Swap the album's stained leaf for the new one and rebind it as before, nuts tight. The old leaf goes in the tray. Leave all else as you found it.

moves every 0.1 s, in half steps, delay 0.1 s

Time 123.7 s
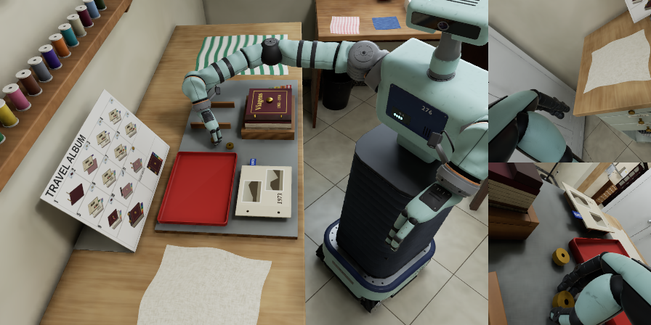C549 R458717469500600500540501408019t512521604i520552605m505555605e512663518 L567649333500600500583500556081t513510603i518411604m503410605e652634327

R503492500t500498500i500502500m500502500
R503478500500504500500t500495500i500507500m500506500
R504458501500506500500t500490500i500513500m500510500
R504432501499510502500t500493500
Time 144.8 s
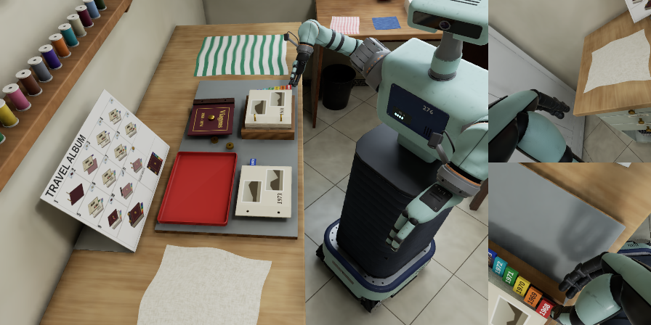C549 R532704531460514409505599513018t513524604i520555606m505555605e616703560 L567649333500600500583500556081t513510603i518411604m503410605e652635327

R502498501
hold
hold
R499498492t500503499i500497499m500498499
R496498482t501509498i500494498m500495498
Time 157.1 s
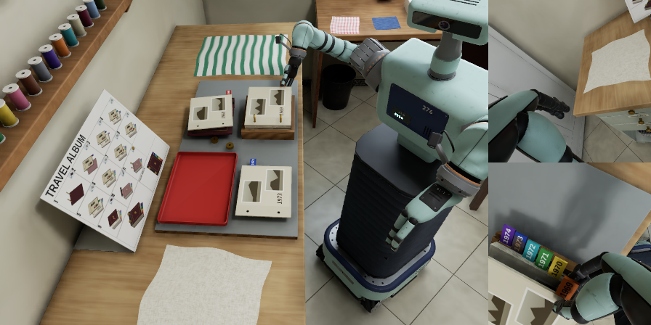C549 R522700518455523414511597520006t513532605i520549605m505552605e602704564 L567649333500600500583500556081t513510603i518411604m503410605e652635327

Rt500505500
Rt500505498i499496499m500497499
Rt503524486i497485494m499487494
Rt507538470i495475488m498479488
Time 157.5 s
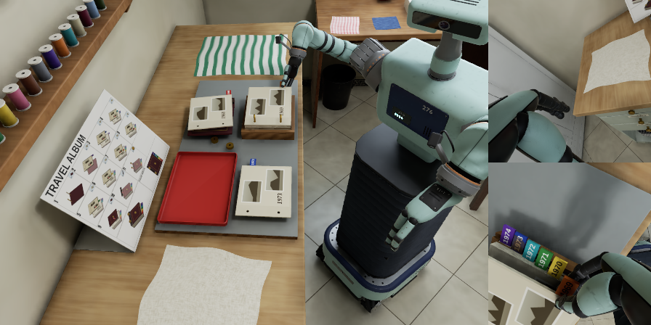C549 R522700518455523414511597520001t513536604i520549605m505551605e602704564 L567649333500600500583500556081t513510603i518411604m503410605e652635327

R502498501496500502500t509542460i494472484m498477485
R503498502492500504500t509541462
R503498502489500505500i494472483m497477485
R503498502487500508500
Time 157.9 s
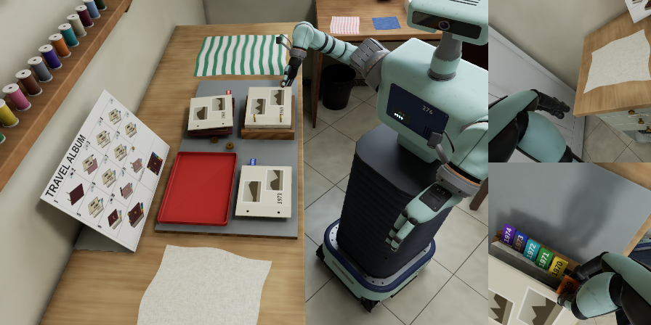C549 R522700518454517413508598515000t513539602i520548605m506549604e603706562 L567649333500600500583500556081t513510603i518411604m503410605e652635327

R503498502483500510500
R503498502481500509500
R502500501483500510500
R502500501484500508500
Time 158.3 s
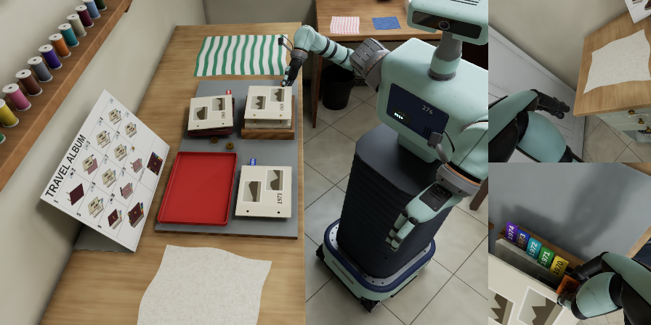C549 R522700518453503412501600503000t514539602i520548605m506549604e606712557 L567649333500600500583500556081t513510603i518411604m503410605e652635327

R502498501488500506500
R502498501492500504500
hold
hold
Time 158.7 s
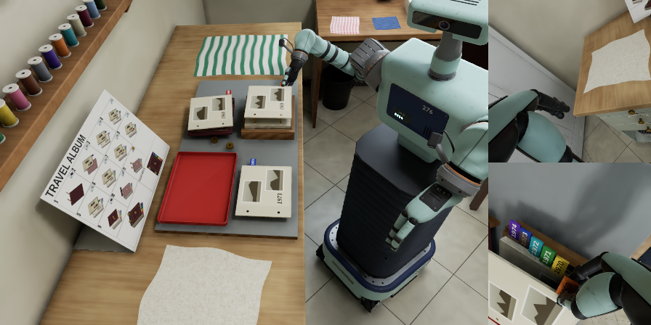C549 R522699518453496412498600497000t514539602i520548605m506548604e607715554 L567649333500600500583500556081t513510603i518411604m503410605e652635327

R502496501502500497500
R502494501506500495500
R503480500505500496500e485492511
R503468500504500498500
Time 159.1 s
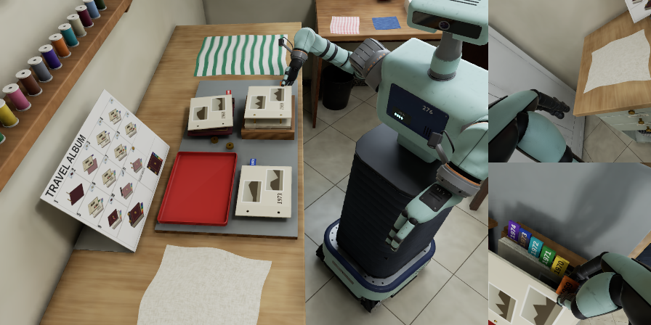C549 R522699518453500412501600500000t514539602i520548605m506548604e606713556 L567649333500600500583500556081t513510603i518411604m503410605e652635327

R500466500
R502470501
R503482500
R503492500
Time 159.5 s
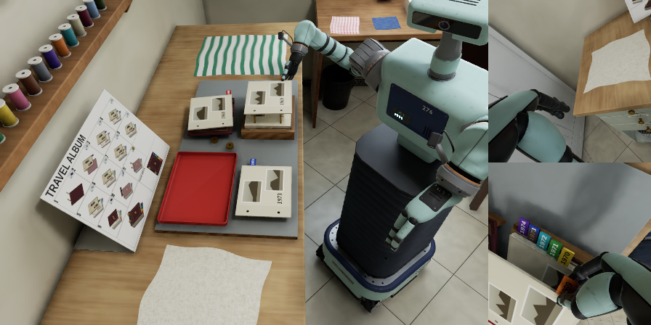C549 R522693518453502412502600502000t514539602i520548605m506548604e602711559 L567649333500600500583500556081t513510603i518411604m503410605e652635327

hold
hold
Rt508540463i493471482
hold
hold
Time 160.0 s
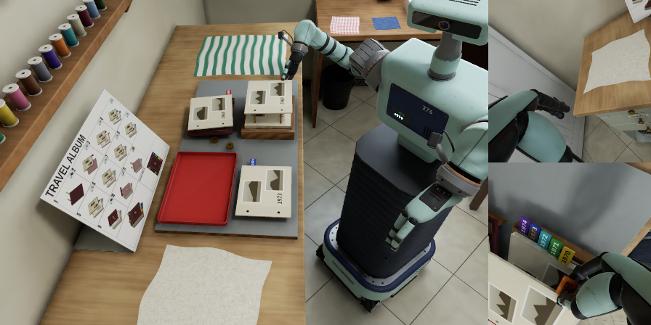C549 R522692518453502412502600501000t514539603i520548605m506548604e602711559 L567649333500600500583500556081t513510603i518411604m503410605e652635327

R500496503
hold
R502498501
hold
hold
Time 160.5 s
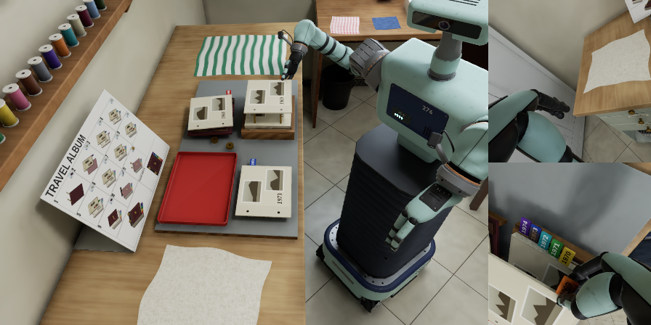C549 R522693518453502412502600501000t514538603i520548605m506548604e602710559 L567649333500600500583500556081t513510603i518411604m503410605e652635327

R486496502
R468496504
R445496508500502500500
R429494511
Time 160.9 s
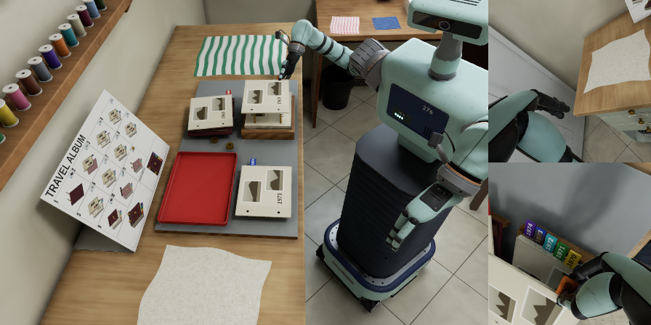C549 R516692519454502411502600501000t514538603i520548605m506548604e595709561 L567649333500600500583500556081t513510603i518411604m503410605e652635327

R419494511e424486510
R413494512502502501500e422484506
R410494512e422478503
R413496512502504501500t507541464e426476501
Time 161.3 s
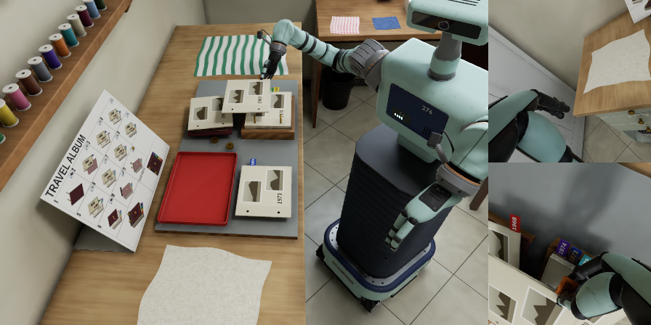C549 R497692521453503412502600502000t514538603i520548605m506548604e578705563 L567649333500600500583500556081t513510603i518411604m503410605e652635327

R419510511e436484494
R429528511e448494487
R453546508500502500500e473510486
R478558504e494524484
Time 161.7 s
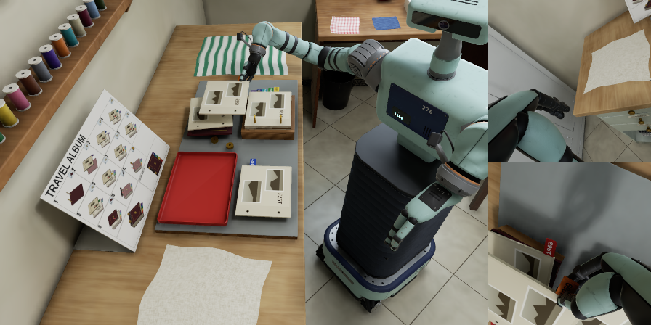C549 R480697524453503412502600502000t513538603i520547605m506548604e568703561 L567649333500600500583500556081t513510603i518411604m503410605e652635327

R493546503
R502528501
R504512501
hold
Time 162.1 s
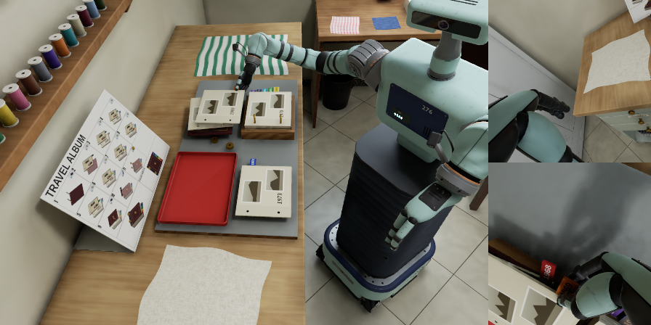C549 R478706524452503412503600502000t513538603i520547605m506548604e568706560 L567649333500600500583500556081t513510603i518411604m503410605e652635327

R503498500
hold
Rt505534476i494478488m498483490
Rt501513494i498492497m499494497
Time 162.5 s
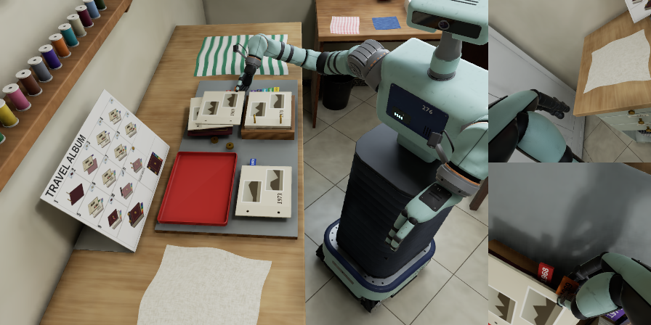C549 R478707524452504412503600503000t513538603i520547605m506548604e569706560 L567649333500600500583500556081t513510603i518411604m503410605e652635327

Rt500499500i500501500m500501500
R503496500500500500500
R503496500503500500500t500499499i500502500m500502500
R503498500504500498500t500499500i500502500m500502500
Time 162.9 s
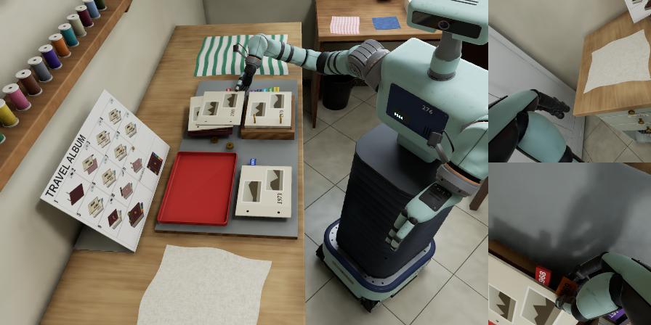C549 R478707524452504412503600503001t513535603i521549605m506550604e569706560 L567649333500600500583500556081t513510603i518411604m503410605e652635327

R503498500504500498500t500493500i500505500m500506500
R503498500507500497500t500491501i499506500m500507501
R503498500507498497500t499492501m500505501
R500500500507498497500t499495501i499503500m500501501
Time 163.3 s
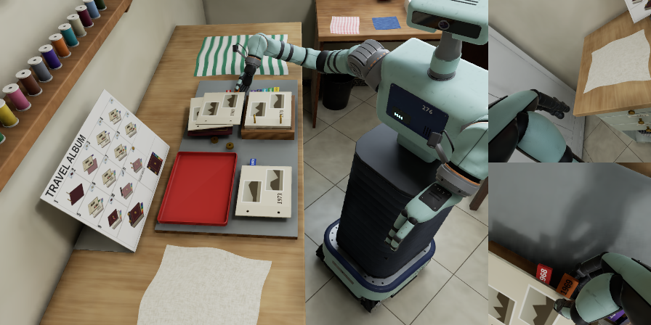C549 R478707524452509412505600507014t513529604i520555606m506556605e568704561 L567649333500600500583500556081t513510603i518411604m503410605e652635327

R500500500507500497500i500499500m500498501
R503498500507500497500i500498500m500497500
R504498501507498497500t500499500
R507498507506498499500
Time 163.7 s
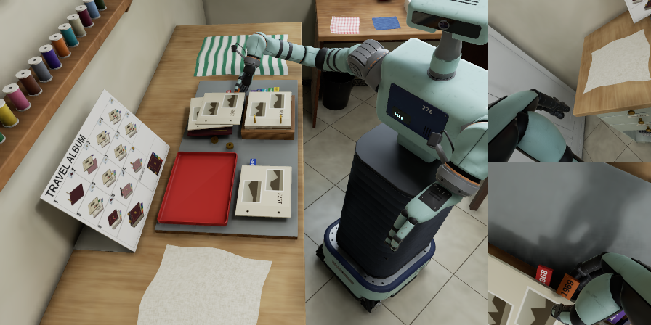C549 R478708524453513413507599511017t513525604i520555606m506555605e567703562 L567649333500600500583500556081t513510603i518411604m503410605e652635327

R512498518506500499500i500499500
R518498533
R528498547
R539498549500498500500
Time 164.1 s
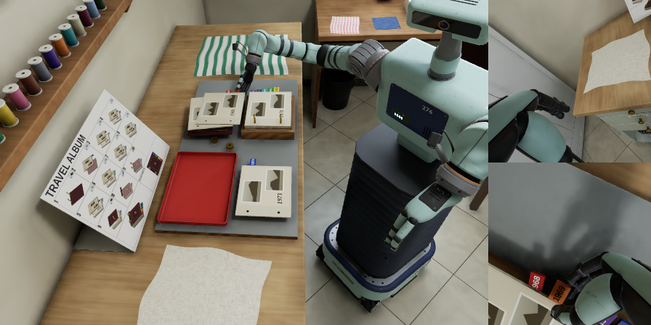C549 R480708528454517413508599515016t513525604i520554605m506554605e570700564 L567649333500600500583500556081t513510603i518411604m503410605e652635327

R548496546500496500500e541496512
R567494530497490500500
R585492511497484500500
R594490503497484500500
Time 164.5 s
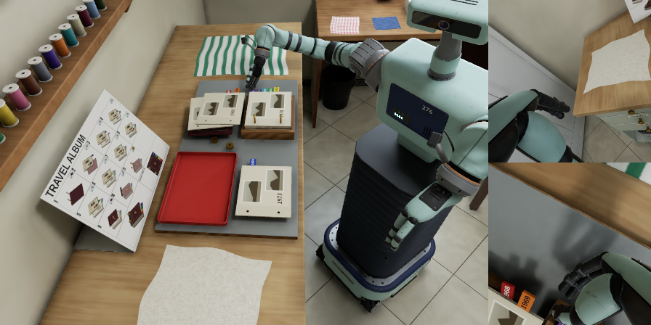C549 R491708538457516411507599515016t513525604i520554605m506554605e580699567 L567649333500600500583500556081t513510603i518411604m503410605e652635327

R594488498496484502500
R588490486496484502500e566502497
R576494476497488500500e557508492
R554496472e541508490
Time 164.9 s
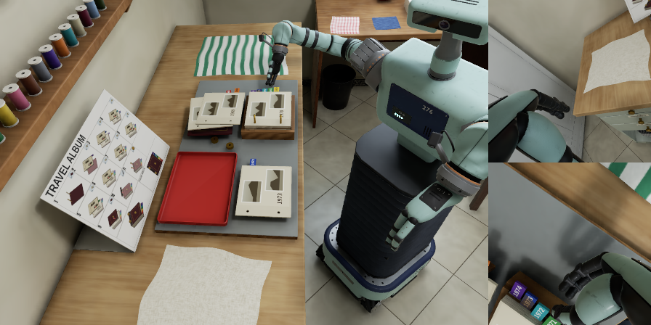C549 R511706537467514407504599514016t513525604i520554605m506554605e596698568 L567649333500600500583500556081t513510603i518411604m503410605e652635327

R533496474498496499500e525506493
R518498486e511506495
Re501502498
R503496500
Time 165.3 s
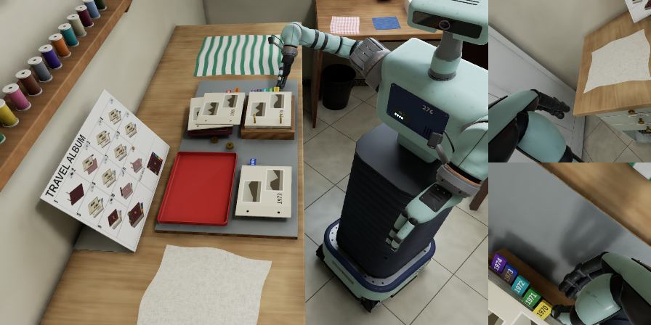C549 R520706532469514406504599513016t513525604i520554605m506554605e603700566 L567649333500600500583500556081t513510603i518411604m503410605e652635327

hold
R501498498t500501500i500499500m500498500
R499498492t501506499i500496499m499497499
R496498485t500501500i500499500m500499500
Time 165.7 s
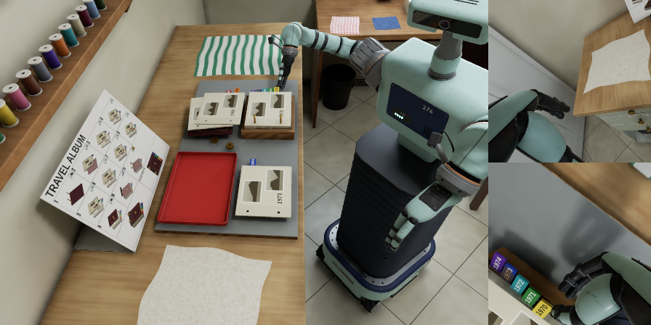C549 R520706532470514406504599513016t513525604i520554605m506554605e603700566 L567649333500600500583500556081t513510603i518411604m503410605e652635327

R497498480t501507498i499496499m500497499
R497496476t500498501i500501501m500501501
R494496471
R492494470503500500500i501502500
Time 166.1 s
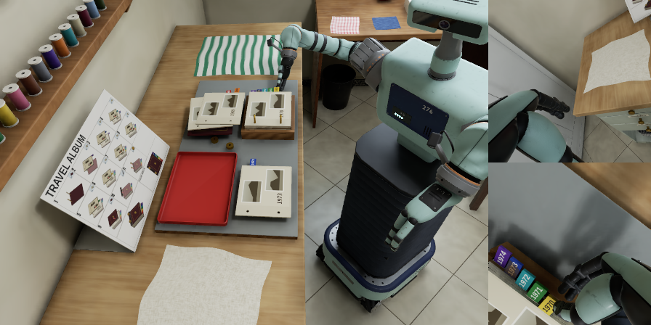C549 R518706526470514406504599513010t513529604i520551605m505552605e600702565 L567649333500600500583500556081t513510603i518411604m503410605e652635327

R493484478507500497500
R498472486510500497500
R501472488510500497500
R502476484508500499500
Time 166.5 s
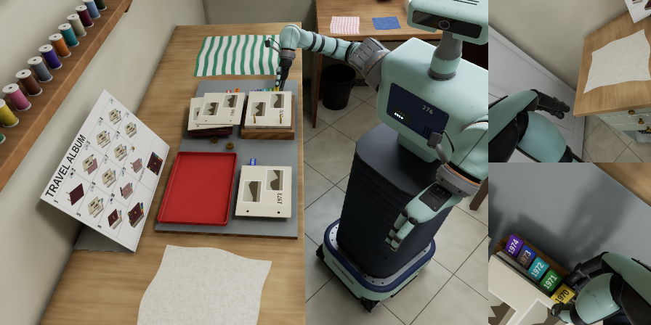C549 R516704522470519406506598518014t513526605i520553605m505553606e597700566 L567649333500600500583500556081t513510603i518411604m503410605e652635327

R501484481
R501490481
R501494488500500500500
hold
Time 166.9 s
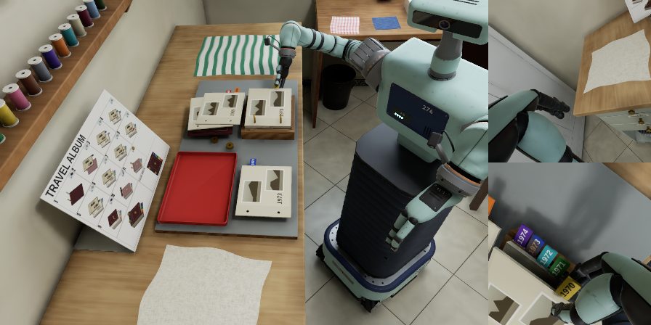C549 R516701518470522407507597521014t513526605i520553605m505553606e594699567 L567649333500600500583500556081t513510603i518411604m503410605e652635327

hold
Rt500504499i500498500m500497499
Rt500506500i500495500m500494500
hold
Rt500504500i500495500m500499500
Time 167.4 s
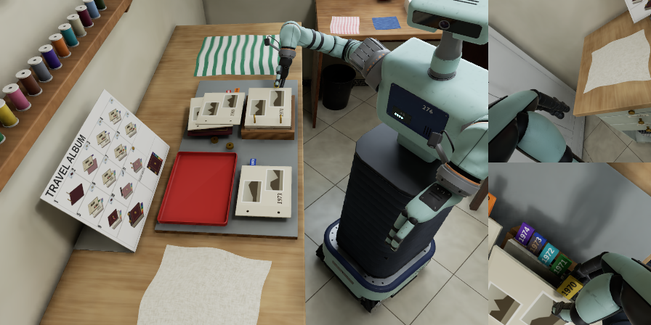C549 R516701518470523407507597522009t513529604i520551605m505551605e594699567 L567649333500600500583500556081t513510603i518411604m503410605e652635327

Rt500505500i499495500m500502500
Rt500505500i499495500
Rt501510496i498495498m500494498
R503498500497500500500t504530482i496485492m499483491
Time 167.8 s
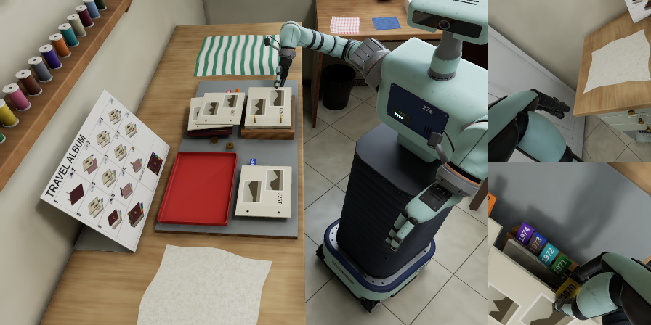C549 R516701518470523407507597521002t513534605i520547606m505550606e594699567 L567649333500600500583500556081t513510603i518411604m503410605e652635327

R503498500493500503500t508543464i494475484m498475484
R502498501488500504500t510544459i496472482m498475482
R502498501484500506500t510543461i497472482
R502498501483500507500m498476483e507534480
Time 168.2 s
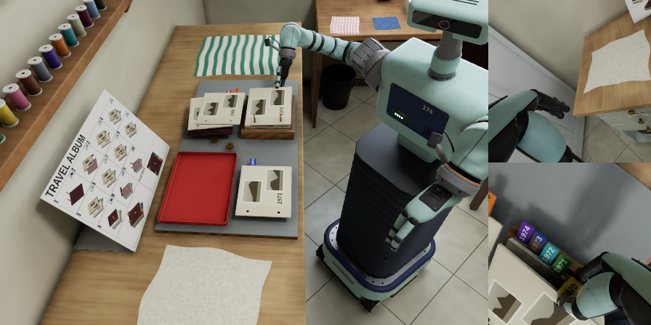C549 R516701518470516406505599515000t514537603i519547605m505546604e595702565 L567649333500600500583500556081t513510603i518411604m503410605e652635327

R503500502481500506500m498477484
R503500502481500506500
R502498501484500506500
R502498501488500504500
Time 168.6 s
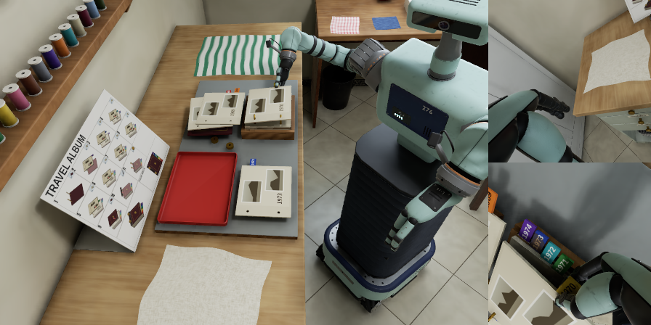C549 R516701518469501405500600501000t515537603i520547605m505545604e597709561 L567649333500600500583500556081t513510603i518411604m503410605e652635327

R502498501492500501500
R502496501496500502500
R503496500
hold
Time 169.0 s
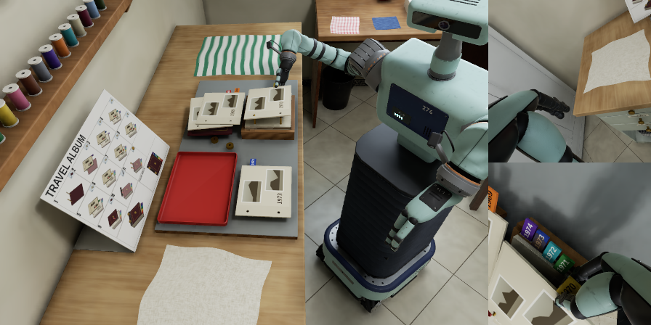C549 R516700518469496405499600496000t515537603i520547605m505545604e597710560 L567649333500600500583500556081t513510603i518411604m503410605e652635327

hold
R503498502502500501500
R503498502502500504500
R503498500504500508500
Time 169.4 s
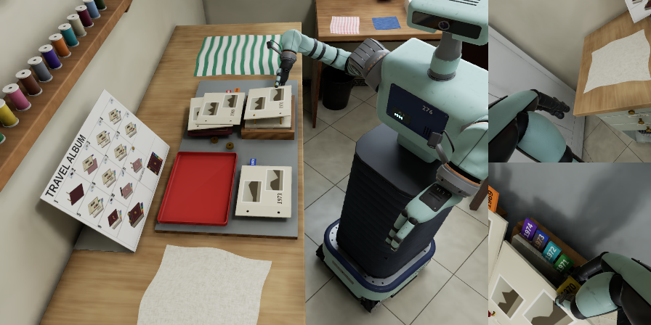C549 R516701518470497405497600497000t515537603i520547605m505545604e598710560 L567649333500600500583500556081t513510603i518411604m503410605e652635327

R503498500506502509500
R503498500509502509500
R503498500509500509500t506543461m498479485
R503498500505500506500
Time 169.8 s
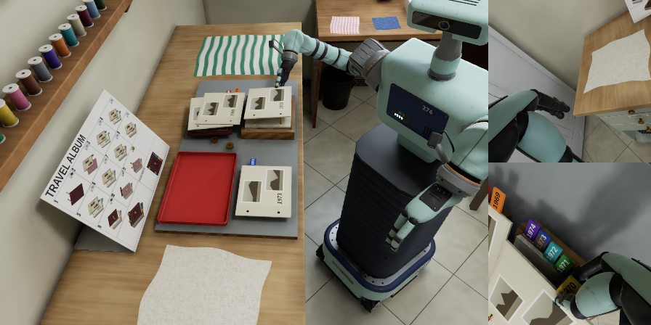C549 R516701518469500405492600503000t515537603i520547605m505545604e599710560 L567649333500600500583500556081t513510603i518411604m503410605e652635327

R503500500502500504500
R502498501500500503500
R502498501
hold
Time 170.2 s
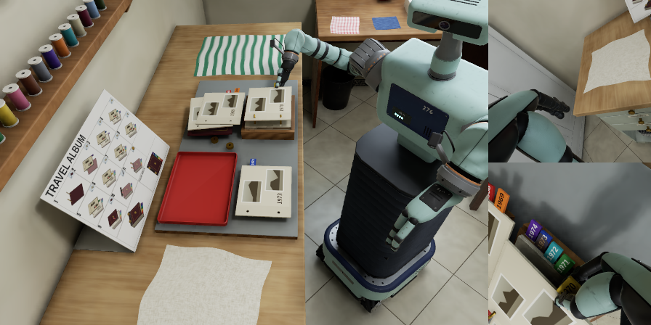C549 R517701518469501405489599505000t515536603i520546605m505545604e600710560 L567649333500600500583500556081t513510603i518411604m503410605e652635327

hold
R503496500502500504500
R501492498504500508500
R501478498503500507500t505543461m498479486
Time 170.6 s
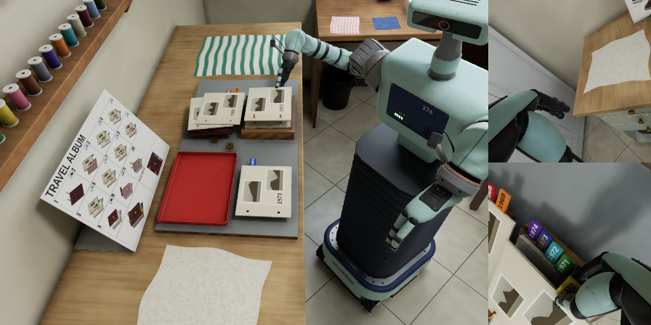C549 R517701518469502405487599506000t515537603i520547605m505545604e600710560 L567649333500600500583500556081t513510603i518411604m503410605e652635327

R503464500
R502462501
R502470501e485496504
R503482500
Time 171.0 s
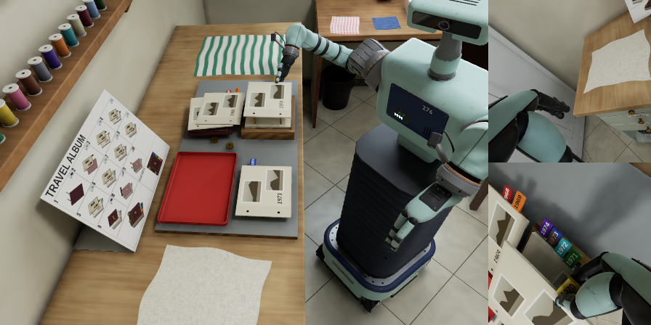C549 R516694518469502405485599507000t515537603i520547605m505545604e597708562 L567649333500600500583500556081t513510603i518411604m503410605e652635327

R503492500
hold
hold
R484496506t505543462m498479485
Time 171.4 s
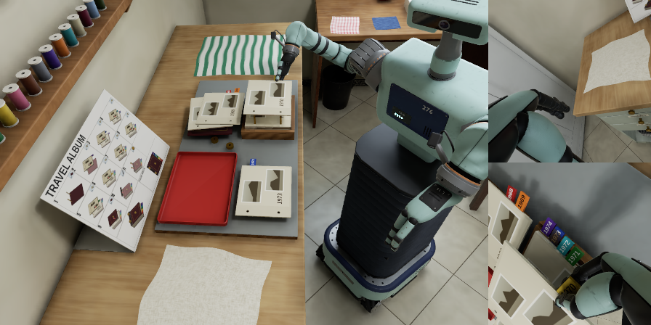C549 R517693518469502405485599507000t515537603i520547605m505545604e597708562 L567649333500600500583500556081t513510603i518411604m503410605e652635327

R460494511500498500500
R435494515500496500500
R415494520498496499500
R403494522498496499500
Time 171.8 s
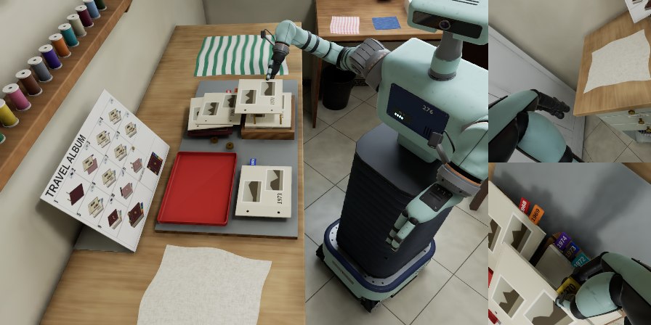C549 R505693520471502404486599506000t514537603i520546605m505545604e589705564 L567649333500600500583500556081t513510603i518411604m503410605e652635327

R401494523500496500500e407466503
R402492524500496500500e407464496
R402494524500496500500
R403508522500496500500
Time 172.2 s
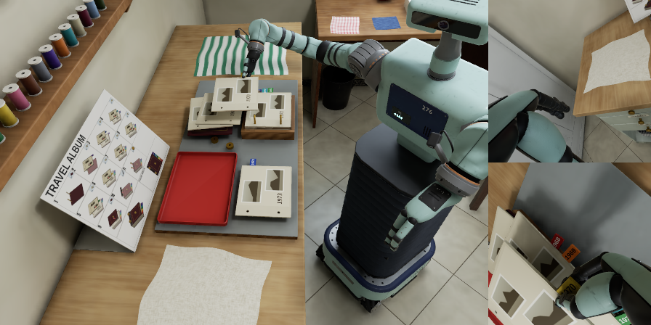C549 R480692526477502403487599505000t514537603i520546605m505545604e564694565 L567649333500600500583500556081t513510603i518411604m503410605e652635327

R407526520500498500500
R420540517499498502500
R439548513t504543462
R468542507
